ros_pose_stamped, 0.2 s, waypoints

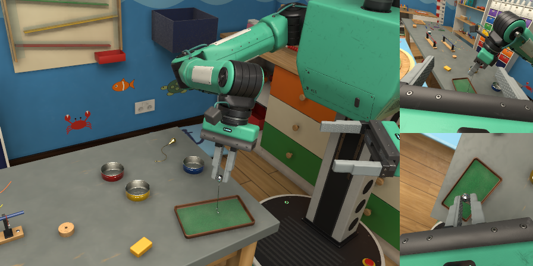R 635 67 910, 24 13 -96, 48 -88 0, 15. L 531 239 1046, 73 -68 -7, -67 -73 7, 110. Camera 1083 517 1386, -55 -66 -51, -79 61 7
right_pose: {position: {x: 0.6350, y: 0.0668, z: 0.9098}, orientation: {x: -0.959, y: -0.246, z: -0.135, w: 0.035}}
right_gripper: {position: 0.0149}
left_pose: {position: {x: 0.5307, y: 0.2388, z: 1.0459}, orientation: {x: 0.691, y: -0.242, z: 0.625, w: 0.272}}
left_gripper: {position: 0.1100}

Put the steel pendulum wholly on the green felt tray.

right_pose: {position: {x: 0.6489, y: 0.0638, z: 0.8285}, orientation: {x: -0.963, y: -0.247, z: -0.102, w: 0.025}}
right_gripper: {position: 0.0112}
left_pose: {position: {x: 0.5306, y: 0.2383, z: 1.0460}, orientation: {x: 0.690, y: -0.243, z: 0.625, w: 0.271}}
